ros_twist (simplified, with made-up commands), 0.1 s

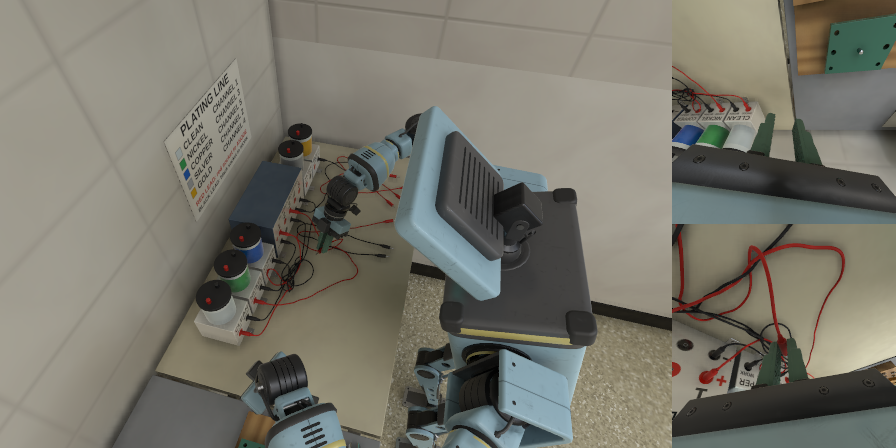R 499 -178 99, 19 37 -91, -88 47 1, 11. L 496 302 221, 40 -14 -90, 34 94 0, 26. Base. Camera 265 535 1109, 17 -62 -77, -96 -27 1

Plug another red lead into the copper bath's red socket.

right_twist: {linear: {x: 0.071, y: 0.079, z: -0.011}, angular: {x: -0.01, y: 0.00, z: -1.11}}
right_gripper: {position: 0.000}
left_twist: {linear: {x: 0.000, y: 0.000, z: 0.000}, angular: {x: 0.00, y: 0.00, z: 0.00}}
left_gripper: {position: 0.026}
cmd_vel: {linear: {x: 0.000, y: 0.000}, angular: {z: 0.00}}
